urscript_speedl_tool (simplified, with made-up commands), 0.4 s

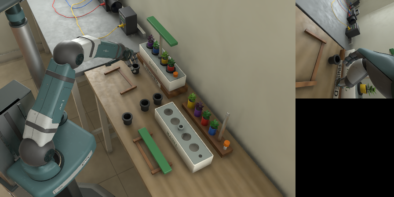R -70 1038 1113, 38 93 0, 0 0 100, 55, tips 15 12 124, 21 82 125, 4 82 125. Base. Camera 1154, 0 76 65, 100 0 0

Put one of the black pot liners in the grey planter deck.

speedl(in_tool([0.008, 0.116, 0.020, 0.01, 0.10, 0.03]), a=5)
rq_move(77)
set_thumb([0.000, -0.010, 0.000])
set_index([0.000, 0.012, 0.000])
set_middle([0.000, 0.010, 0.000])
set_base([0.000, 0.000, 0.000])
